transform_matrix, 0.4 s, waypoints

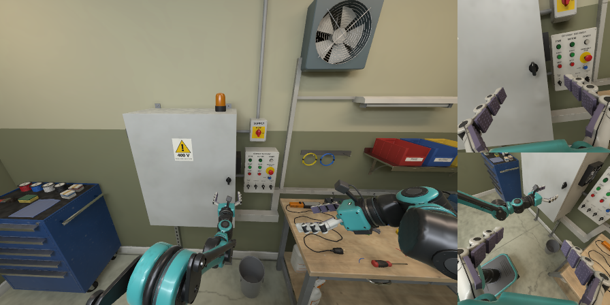R 454 -228 1413, 49 61 -63, 72 -69 -11, 116. L 806 40 1239, 100 0 1, 0 -100 5, 116. Camera 67 3 1791, 93 4 -37, 4 -100 0
right matrix: 0.500 0.715 0.488 0.454 0.393 -0.690 0.608 -0.228 0.772 -0.112 -0.626 1.413; gripper: 0.116
left matrix: -0.007 0.000 1.000 0.806 0.055 -0.999 0.000 0.040 0.998 0.055 0.007 1.239; gripper: 0.116

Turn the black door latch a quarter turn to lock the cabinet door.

right matrix: 0.499 0.715 0.489 0.455 0.393 -0.690 0.608 -0.228 0.772 -0.111 -0.626 1.413
left matrix: -0.005 0.002 1.000 0.800 0.054 -0.999 0.003 0.041 0.998 0.054 0.005 1.238
